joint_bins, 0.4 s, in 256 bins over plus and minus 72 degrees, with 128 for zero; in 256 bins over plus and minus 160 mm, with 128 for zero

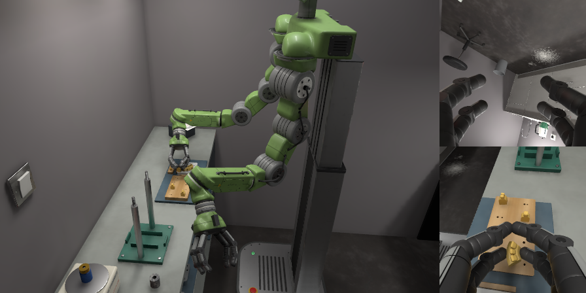R joints 2 15 16 57 91 -120 34, 522 -18 878, -11 77 -63, 99 14 0, 0, tips 18 -7 146, 18 6 146, -18 15 147, -18 -15 147. L joints 40 -8 27 91 98 109 139, 285 611 956, -30 70 -65, -78 -57 -26, 66, tips 18 41 147, 18 -41 147, -18 -41 147, -18 41 147. Torso joints 779. Base. Camera 228 1288 1711, 7 -87 -48, -100 -9 1

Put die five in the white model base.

141 143 128 105 151 77 125 0 128 127 128 128 128 128 128 128 128 128 128 128 128 128 128 128 128 128 127 134 128 128 128 128 128 128 128 128 128 128 128 128 126 128 128 128
